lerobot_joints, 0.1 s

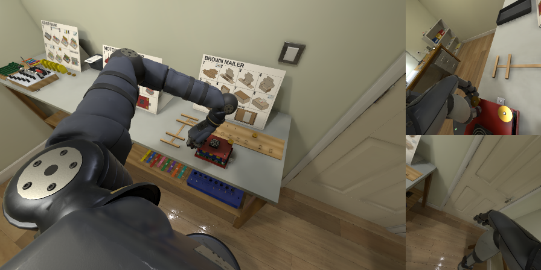R joints -9 64 54 127 79 -105 16, 357 -452 331, 0 0 -100, 100 0 0, 96, tips 15 -12 123, 21 106 124, 4 106 125, -13 107 122, -28 104 102. L joints 92 48 -115 102 99 -99 -159, 407 305 92, 2 -2 -100, 85 -53 3, 21, tips 15 -29 124, 25 -64 126, 6 -65 125, -10 -42 56, -22 -42 51. Torso joints 737. Base. Head 38 50. Camera 110 48 624, 50 40 -77, 62 -78 0
{"right_j1.pos": -8.9, "right_j2.pos": 64.5, "right_j3.pos": 54.2, "right_j4.pos": 126.9, "right_j5.pos": 78.9, "right_j6.pos": -104.5, "right_j7.pos": 15.8, "right_grip.pos": 100, "right_thumb_x.pos": 14.9, "right_thumb_y.pos": -12.0, "right_thumb_z.pos": 123.1, "right_index_x.pos": 21.1, "right_index_y.pos": 105.6, "right_index_z.pos": 124.2, "right_middle_x.pos": 3.9, "right_middle_y.pos": 106.2, "right_middle_z.pos": 125.3, "right_ring_x.pos": -12.6, "right_ring_y.pos": 106.7, "right_ring_z.pos": 121.6, "right_little_x.pos": -28.2, "right_little_y.pos": 104.4, "right_little_z.pos": 102.2, "left_j1.pos": 91.7, "left_j2.pos": 48.3, "left_j3.pos": -115.3, "left_j4.pos": 102.4, "left_j5.pos": 98.9, "left_j6.pos": -99.3, "left_j7.pos": -159.4, "left_grip.pos": 22, "left_thumb_x.pos": 15.3, "left_thumb_y.pos": -28.8, "left_thumb_z.pos": 124.3, "left_index_x.pos": 24.7, "left_index_y.pos": -64.0, "left_index_z.pos": 125.7, "left_middle_x.pos": 6.5, "left_middle_y.pos": -65.4, "left_middle_z.pos": 125.1, "left_ring_x.pos": -10.4, "left_ring_y.pos": -42.4, "left_ring_z.pos": 55.9, "left_little_x.pos": -21.9, "left_little_y.pos": -41.7, "left_little_z.pos": 50.7, "t1.pos": 737.1, "forward.pos": 0.0, "left.pos": 0.0, "turn_left.pos": 0.0, "pan.pos": 38.4, "tilt.pos": 50.4}

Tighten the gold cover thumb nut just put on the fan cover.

{"right_j1.pos": -9.1, "right_j2.pos": 64.2, "right_j3.pos": 54.1, "right_j4.pos": 127.1, "right_j5.pos": 78.7, "right_j6.pos": -104.4, "right_j7.pos": 15.7, "right_grip.pos": 100, "right_thumb_x.pos": 14.9, "right_thumb_y.pos": -11.9, "right_thumb_z.pos": 123.1, "right_index_x.pos": 21.1, "right_index_y.pos": 105.6, "right_index_z.pos": 124.3, "right_middle_x.pos": 3.9, "right_middle_y.pos": 106.2, "right_middle_z.pos": 125.3, "right_ring_x.pos": -12.6, "right_ring_y.pos": 106.7, "right_ring_z.pos": 121.6, "right_little_x.pos": -28.2, "right_little_y.pos": 104.3, "right_little_z.pos": 102.2, "left_j1.pos": 90.0, "left_j2.pos": 50.7, "left_j3.pos": -113.0, "left_j4.pos": 97.4, "left_j5.pos": 107.4, "left_j6.pos": -96.4, "left_j7.pos": -146.7, "left_grip.pos": 30, "left_thumb_x.pos": 15.3, "left_thumb_y.pos": -23.8, "left_thumb_z.pos": 124.3, "left_index_x.pos": 24.7, "left_index_y.pos": -70.0, "left_index_z.pos": 125.7, "left_middle_x.pos": 6.5, "left_middle_y.pos": -70.4, "left_middle_z.pos": 125.1, "left_ring_x.pos": -10.4, "left_ring_y.pos": -41.4, "left_ring_z.pos": 57.8, "left_little_x.pos": -21.9, "left_little_y.pos": -40.7, "left_little_z.pos": 51.7, "t1.pos": 739.0, "forward.pos": 0.0, "left.pos": 0.0, "turn_left.pos": 0.0, "pan.pos": 38.2, "tilt.pos": 50.4}
